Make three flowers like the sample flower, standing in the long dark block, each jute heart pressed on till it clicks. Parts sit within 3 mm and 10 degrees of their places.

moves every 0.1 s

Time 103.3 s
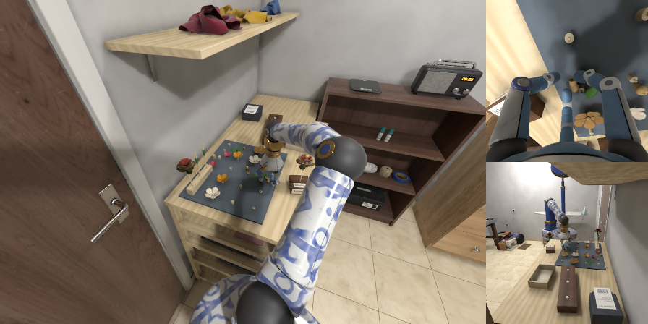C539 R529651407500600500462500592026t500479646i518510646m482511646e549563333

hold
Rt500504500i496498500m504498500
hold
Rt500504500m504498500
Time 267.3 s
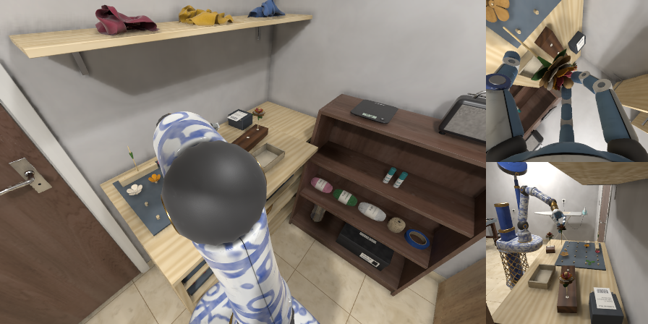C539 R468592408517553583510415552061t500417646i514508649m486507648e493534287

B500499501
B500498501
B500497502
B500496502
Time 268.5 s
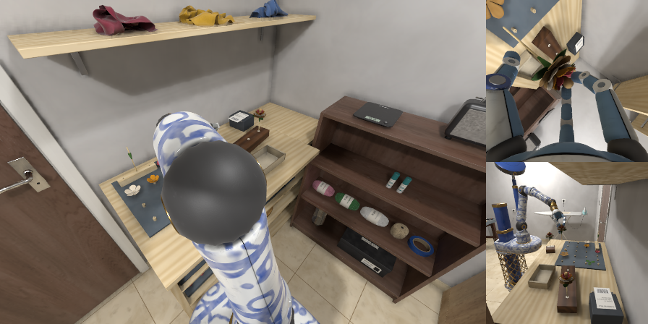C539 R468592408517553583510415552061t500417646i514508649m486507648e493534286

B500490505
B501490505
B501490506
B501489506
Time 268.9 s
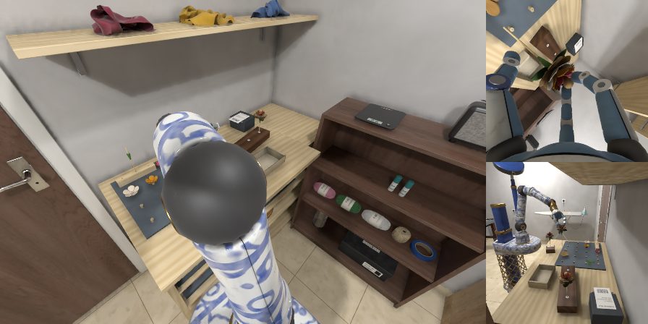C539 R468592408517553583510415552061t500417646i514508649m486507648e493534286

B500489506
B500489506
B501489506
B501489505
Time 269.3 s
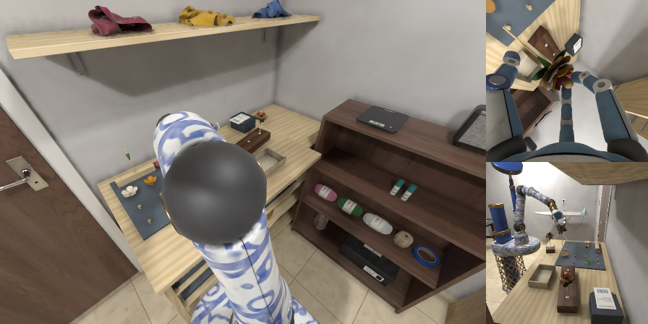C539 R468592408517553583510415552061t500417646i514508649m486507648e493534286

B501490505
B500490506
B500490506
B501491505
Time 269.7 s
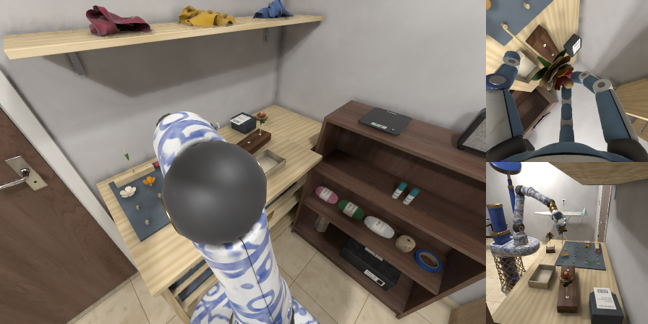C539 R468592408517553583510415552061t500417646i514508649m486507648e492534286

B501491504
B501492504
B500492504
B500493504
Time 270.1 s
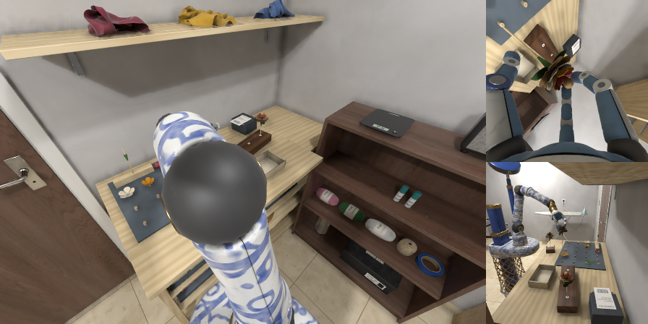C539 R468592408517553583510415552061t500417646i514508649m486507648e493534287

B500494503
B501495503
B500496502
B500497502
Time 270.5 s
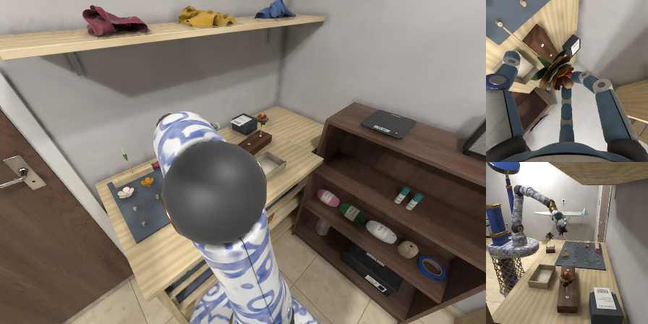C539 R468592408517553583510415552061t500417646i514508649m486507648e493534286

B500498501
B500498501
hold
hold
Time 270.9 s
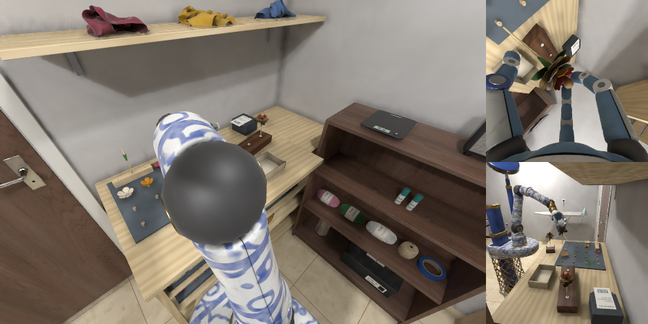C539 R468592408517553583510415552061t500417646i514508649m486507648e493534287

B500499501
B501498501
B501497502
B500496502
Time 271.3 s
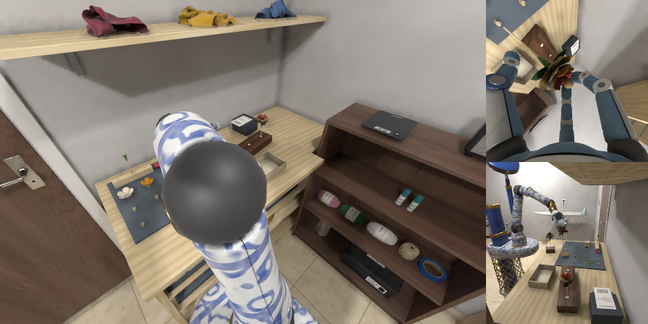C539 R468592408517553583510415552061t500417646i514508649m486507648e493534286

B500495503
B500494503
B500493504
B500493504
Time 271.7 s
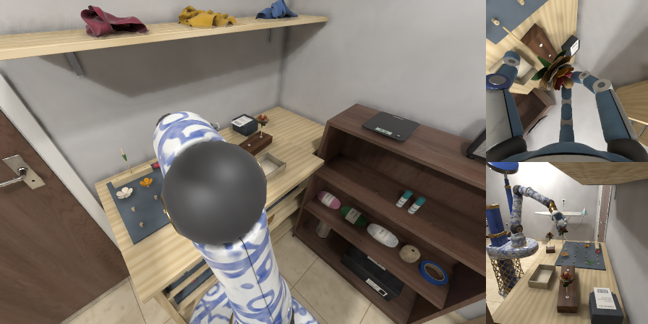C539 R468592408517553583510415552061t500417646i514508649m486507648e493534286

B501492504
B501491504
B501491505
B500491505
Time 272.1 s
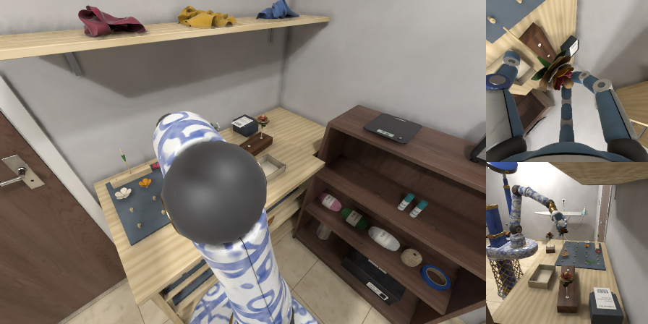C539 R468592408517553583510415552061t500417646i514508649m486507648e492534286

B500490505
B501489506
B501489506
B501490506
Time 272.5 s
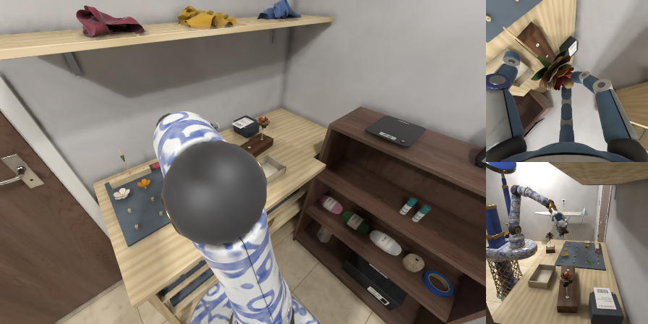C539 R468592408517553583510415552061t500417646i514508649m486507648e493534286

B500490506
B501489506
B501489506
B501489505
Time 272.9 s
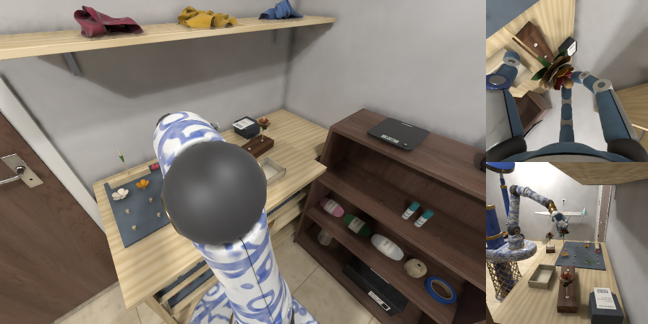C539 R468592408517553583510415552061t500417646i514508649m486507648e493534286

B500489505
B500490506
B501490506
B501491505
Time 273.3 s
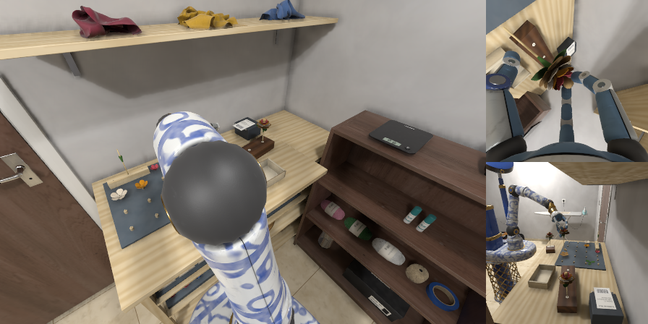C539 R468592408517553583510415552061t500417646i514508649m486507648e493534287

B501491504
B500492504
B500492504
B500493504
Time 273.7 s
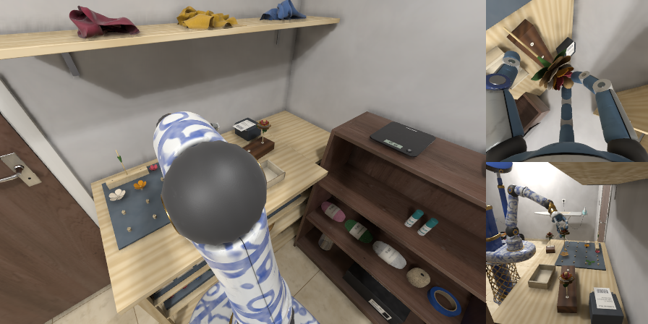C539 R468592408517553583510415552061t500417646i514508649m486507648e493534286

B501494504
B501495503
B500495502
B500496502
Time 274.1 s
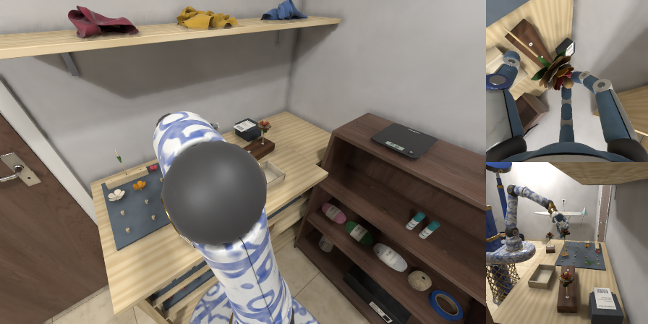C539 R468592408517553583510415552061t500417646i514508649m486507648e493534286

B500497502
hold
hold
B500499500
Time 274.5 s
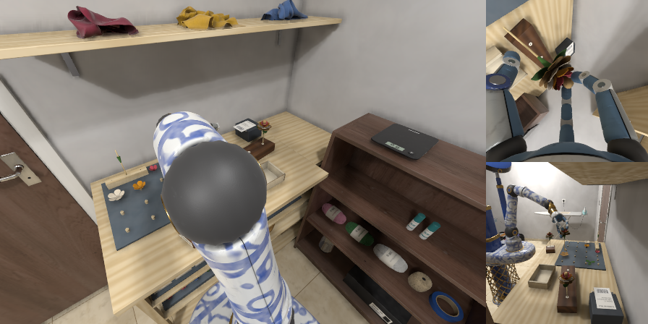C539 R468592408517553583510415552061t500417646i514508649m486507648e493534287

hold
B500498501
B500497502
B500496502
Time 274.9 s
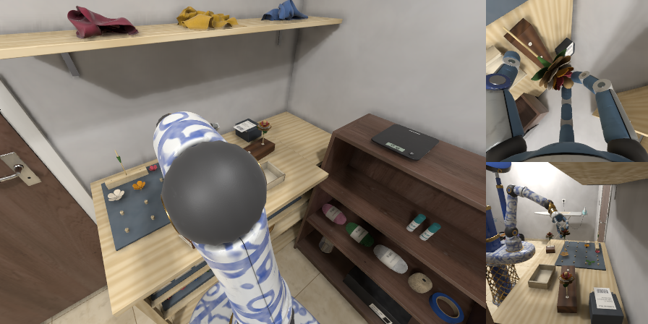C539 R468592408517553583510415552061t500417646i514508649m486507648e493534287

B500495503
B501494503
B501494504
B500493504
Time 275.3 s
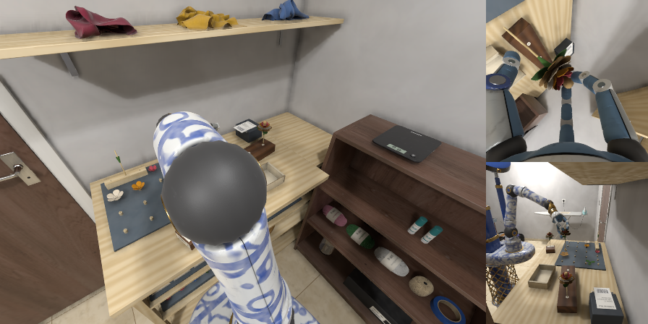C539 R468592408517553583510415552061t500417646i514508649m486507648e493534286

B500492504
B501491504
B501491505
B500491505
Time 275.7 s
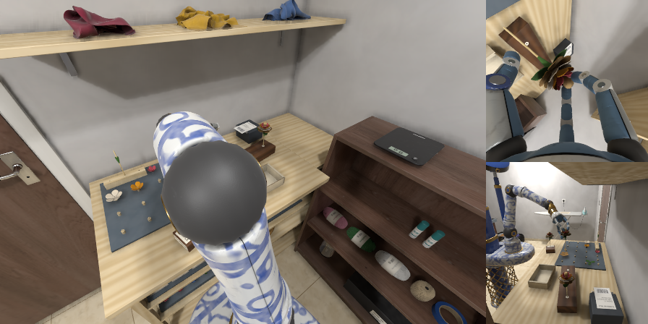C539 R468592408517553583510415552061t500417646i514508649m486507648e493534286

B500490505
B501489506
B501489506
B501490506
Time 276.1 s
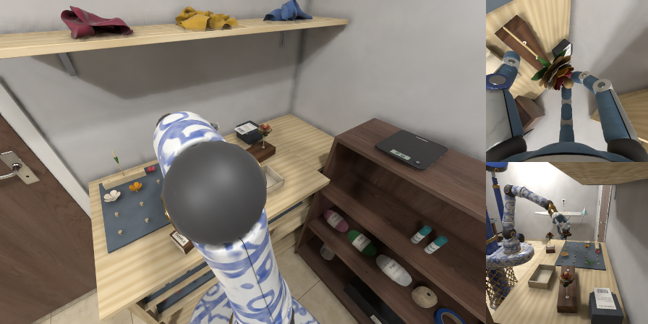C539 R468592408517553583510415552061t500417646i514508649m486507648e493534286

B500490506
B501489506
B501489506
B501489505
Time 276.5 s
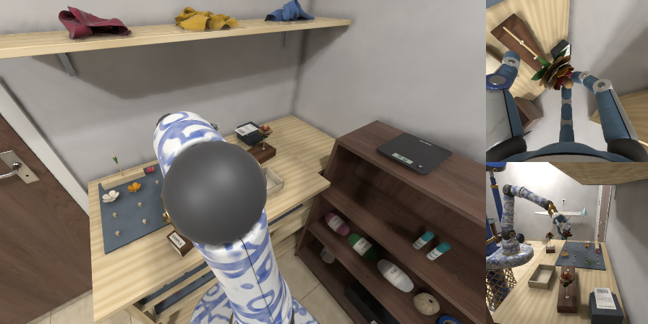C539 R468592408517553583510415552061t500417646i514508649m486507648e493534286

B500490505
B500490505
B501490505
B501491505
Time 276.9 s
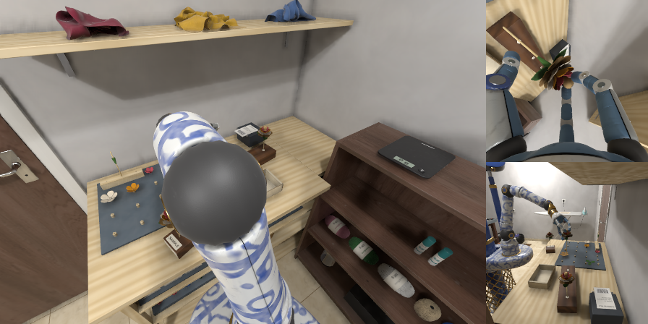C539 R468592408517553583510415552061t500417646i514508649m486507648e493534286

B500492505
B500493504
B500493504
B501494503
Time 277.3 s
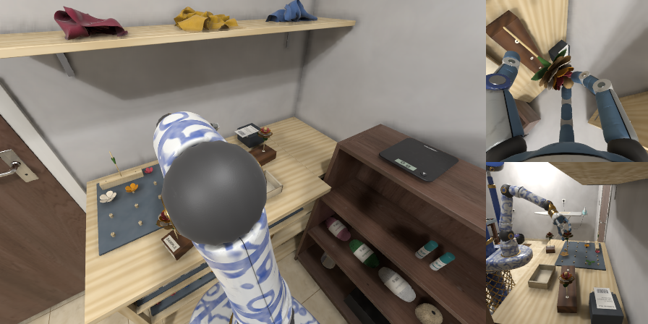C539 R468592408517553583510415552061t500417646i514508649m486507648e493534287

B501494503
B500495502
B500497502
B500498502
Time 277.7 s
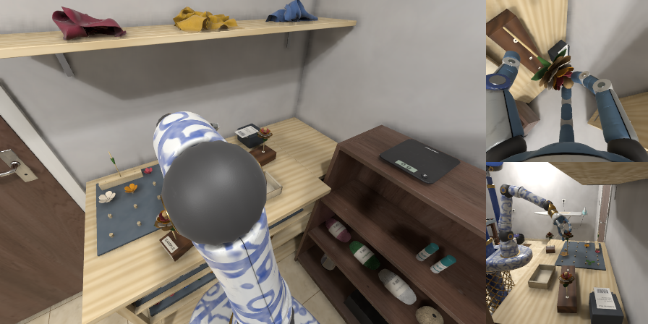C539 R468592408517553583511415552061t500417646i514508649m486507648e493534287

hold
hold
hold
hold
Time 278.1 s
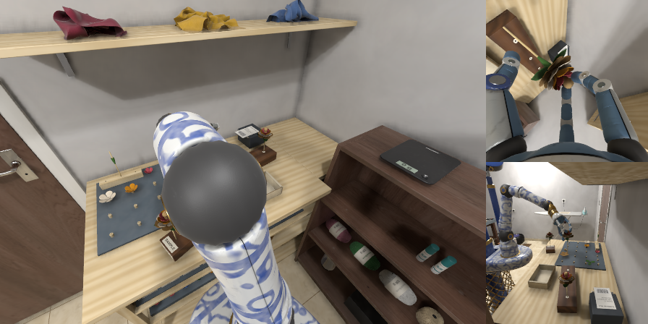C539 R468592408517553583510415552061t500417646i514508649m486507648e493534287

hold
R508500506
R518500514
R529501522
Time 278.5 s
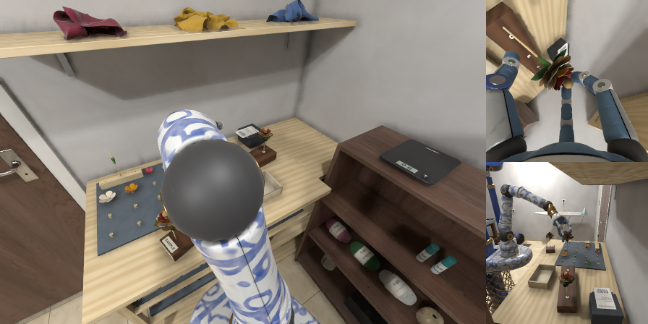C539 R473592412517553583510415552061t500417646i514508649m486507648e492534288

R536503528500499500500
R539504530
R539506530500499500500
R535508527
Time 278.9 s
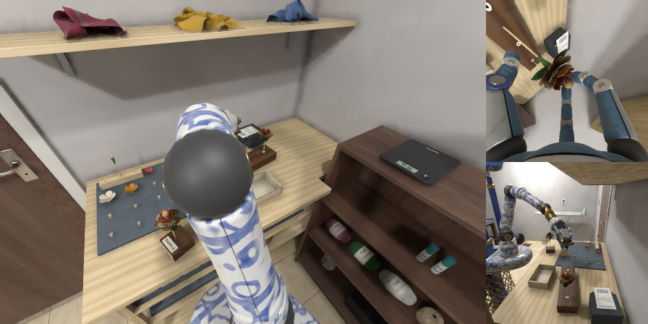C539 R490594425516553583510415552061t500417646i514508649m486507648e490535295

R530510523501499500500
R519511515
R510509507
R503506502500499500500
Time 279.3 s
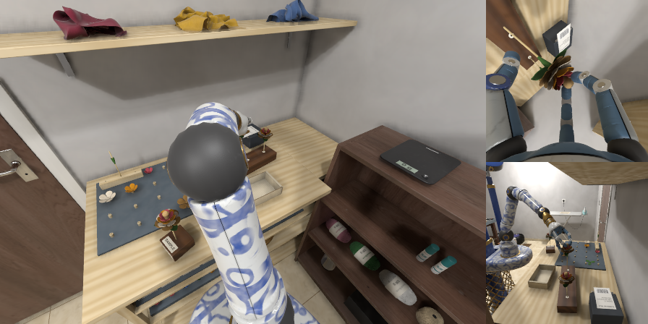C539 R497599431516553583509415552061t500417646i514508649m486507648e489537301

R501503501
hold
hold
hold
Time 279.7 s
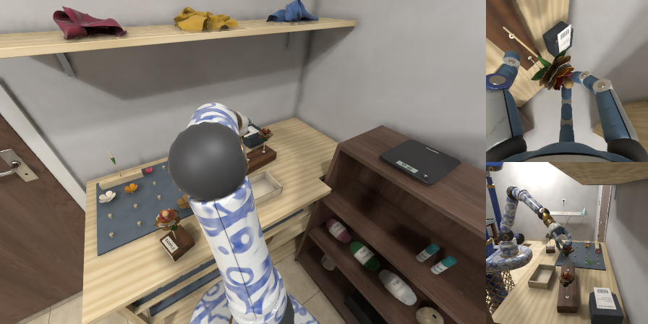C539 R497599431515553584509415552061t500417646i514508649m486507648e489537302

R507502505501498500500
R513505510502495500500
R516507513502494499500
R515506512502494499500
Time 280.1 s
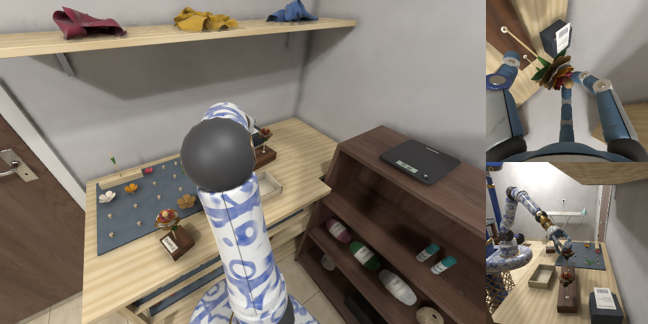C539 R502602435510551586505414551061t500417646i514508649m486507648e492538305

R511506508502495499500
R507505505
R502504502
hold
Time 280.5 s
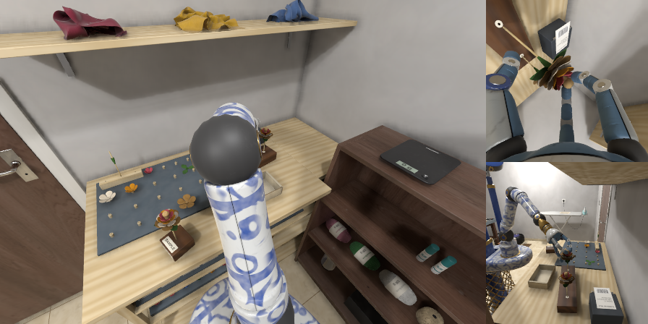C539 R505604437507550587503413550061t500417646i514508649m486507648e494538309

R500501500
hold
R500500500
hold
R501500499
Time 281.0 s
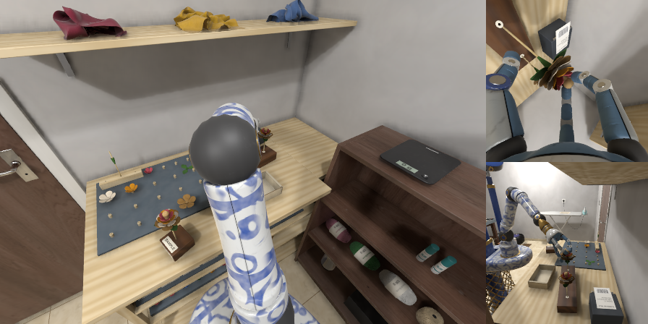C539 R505604437508550587503413549061t500417646i514508649m486507648e494538309

R501504500
R501508500
R500507500500499500500
R500504500
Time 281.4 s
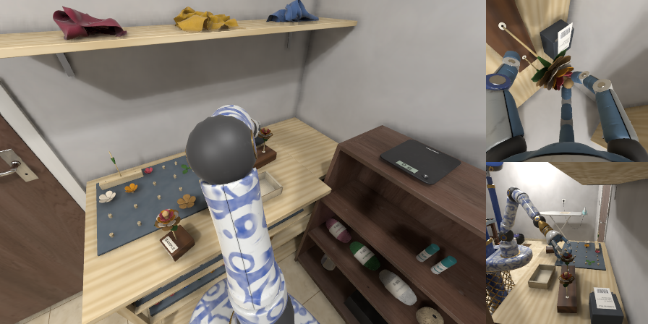C539 R505606437507550587503413550061t500417646i514508649m486507648e492539310

R501502501
R500503501
R501503501
R501502501
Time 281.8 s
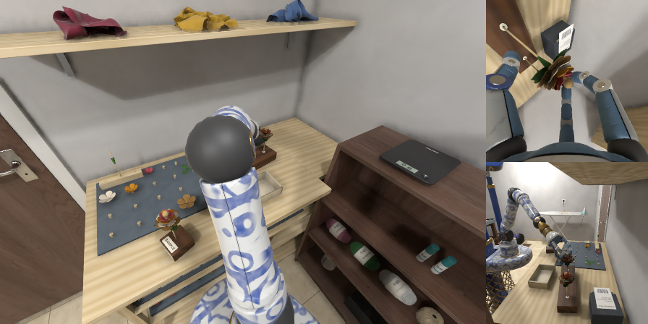C539 R505608438507550587503413550061t500417646i514508649m486507648e492539311

R500502501
R500501500
hold
R500500499
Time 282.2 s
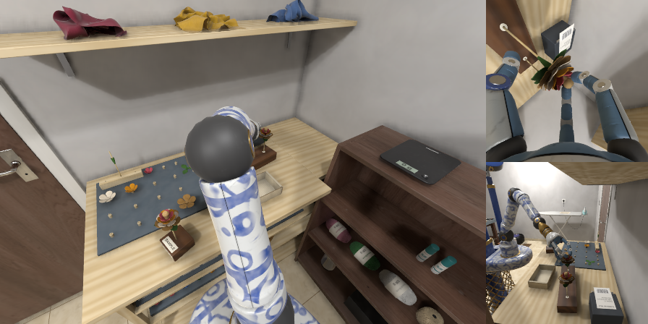C539 R505608438507550587503413550061t500417646i514508649m486507648e492540311

hold
hold
hold
R500503500
R499506500
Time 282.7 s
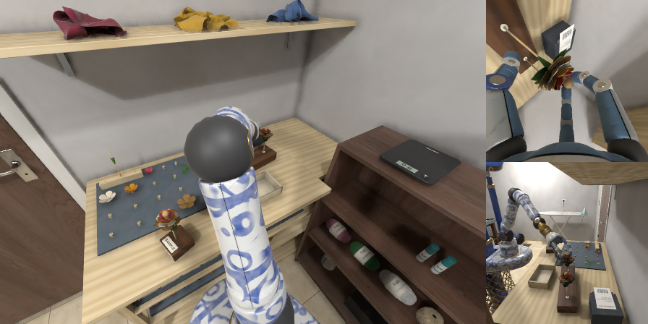C539 R505609438507550587503413550061t500417646i514508649m486507648e491540311

R498510499501500500500
R499512498503499500500
R499513498504498500500
R500513497504498500500e479510506
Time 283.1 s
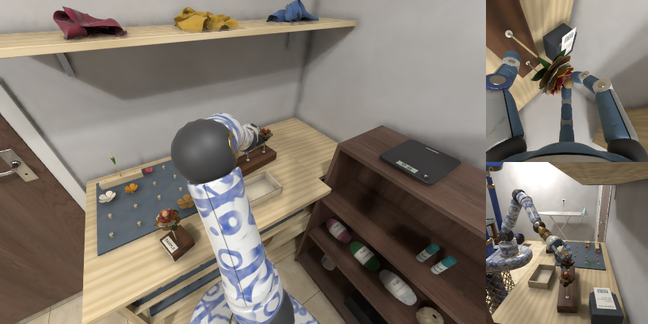C539 R505614437506547588502412547061t500417646i514508649m486507648e485542313

R501507498503499499500
R500502499
hold
hold
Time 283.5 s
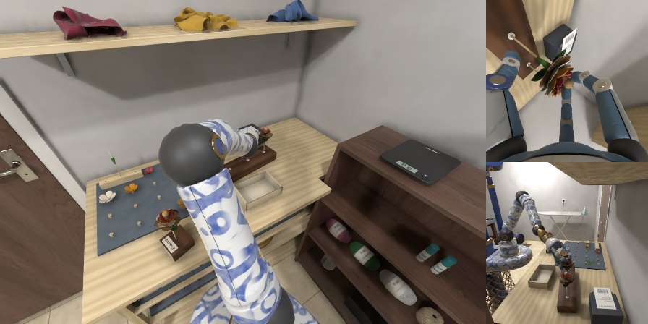C539 R505616437505544590501410544061t500417646i514508649m486507648e480545314

R501502499
R502505498
R501504497
R500501497
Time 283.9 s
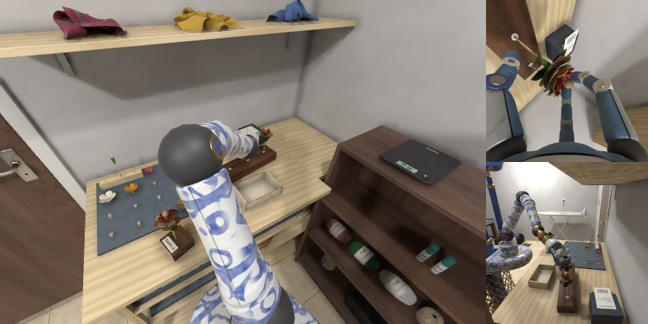C539 R505617436505544590501410544061t500417646i514508649m486507648e480545314

R500499499
R500500502
R500500503
hold
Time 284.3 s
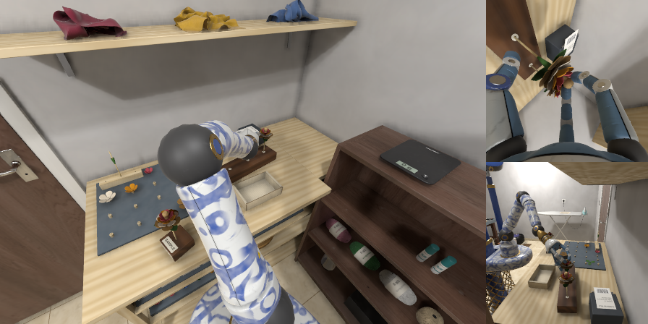C539 R505617436505544590501410544061t500417646i514508649m486507648e480545314

hold
hold
Ri503501500m497501500
hold
Ri502502500m498502500
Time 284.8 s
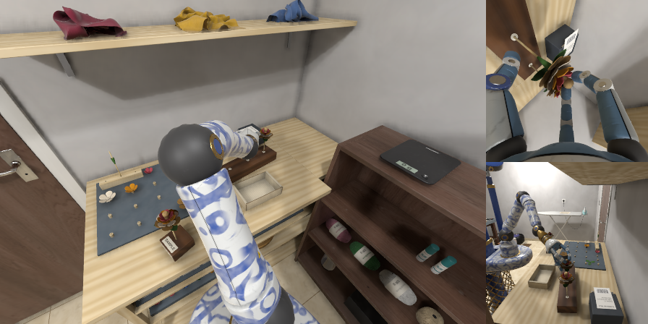C539 R505617436505544590501410544063t500417646i516508649m484507648e480545315

Ri502502500m498502500
Ri502502500m498502500
Ri502502500m498502500
Ri502502500m498502500
Ri503502500m498502500
Rm498502500
Ri503501499m498502499
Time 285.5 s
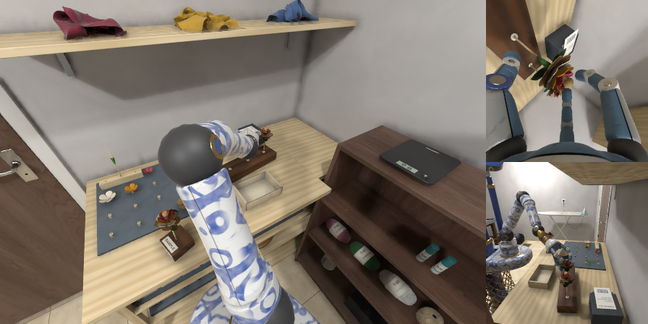C539 R505617436505544590501410544071t500417646i521512649m480512648e480545315

Ri503501499m498502499
Rm497501499
R500499499i502502499m497501499
R500497497m498501499
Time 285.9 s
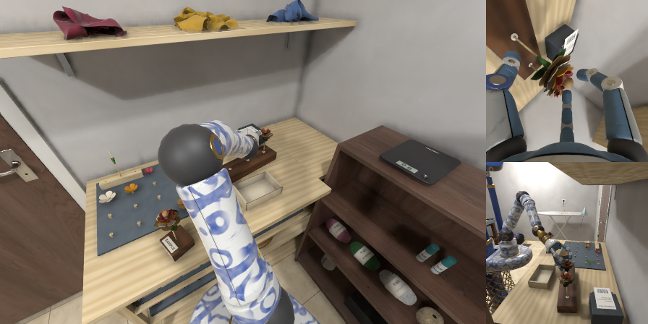C539 R505617436505544590501410544075t500417646i523513648m477513647e480545314

R500494493i501501499
R499488485i500500499
R497486478
R491491478
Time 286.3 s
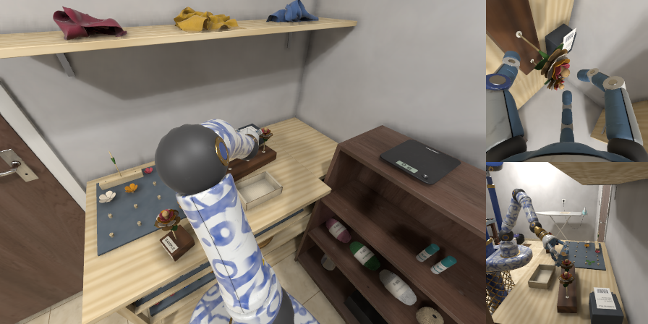C539 R504612429505544590501410544075t500417646i523514647m477514646e482541307

R483500483497499500500
R467508491491496498500
R459511496487495496500
R470507499491496497500
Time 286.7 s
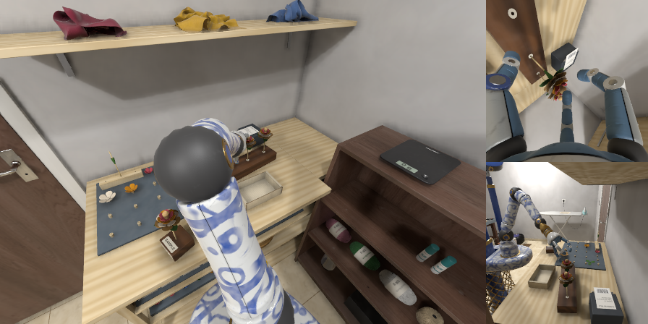C539 R490615425503555584495417555075t500417646i523514647m477514646e484539302

hold
hold
hold
hold
R500500500i507504502m493504503
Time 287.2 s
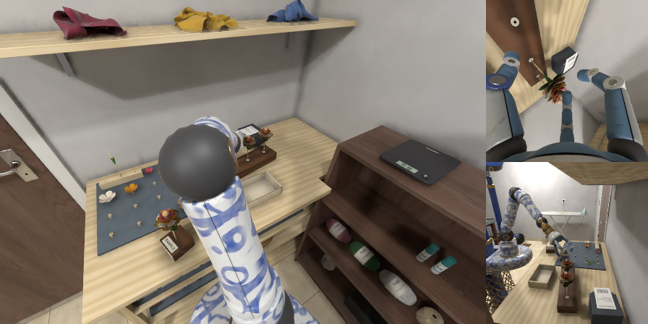C539 R489616425502556583494417556075t500417646i523514647m477514646e486538303

Rt500500501i522512505m478513505
Rt500499501i538521503m463521503
Rt500500501i540523498m461523498
Ri528516495m472516495
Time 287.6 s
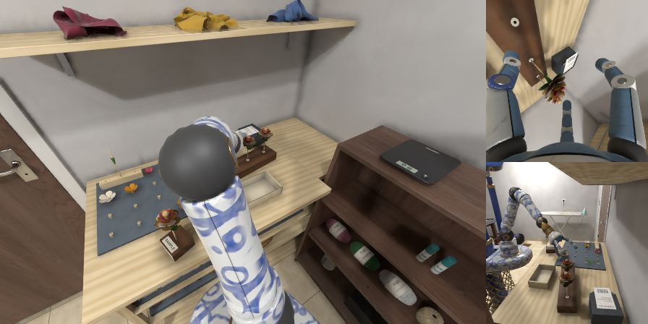C539 R489616425502556583494417556128t500416647i557533651m443533651e486538303

hold
hold
hold
R481507503494497498500t500504500i498499500m502499500
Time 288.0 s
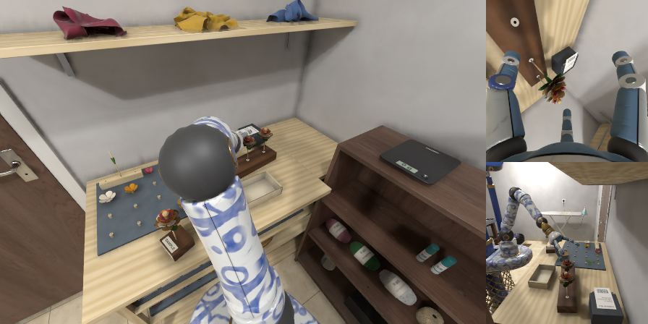C539 R489616425502556583494417556142t500417647i571541647m429541647e486538303

R461512506488494496500t500510500i493496500m507496500
R452513510485492495500t500512500i490495500m510494500
R450514510484490496500t500510499i492495499m509495499
R448517510483489497500t500508499i492495499m509495499
